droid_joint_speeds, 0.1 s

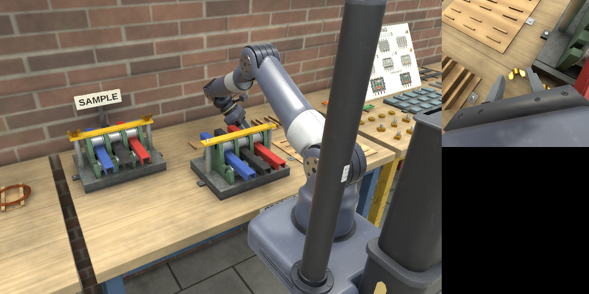R joints 2 69 48 -27 97 -44, 562 -120 32, -52 -43 -74, -70 71 8, 48. Torso joints 484. Base. Camera -374 558 633, 75 -44 -50, -50 -86 0

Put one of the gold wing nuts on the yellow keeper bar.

[0.02, 0.05, 0.07, -0.01, -0.12, 0.04, 0.57, 0.000, 0.000, 0.000, 0.00]
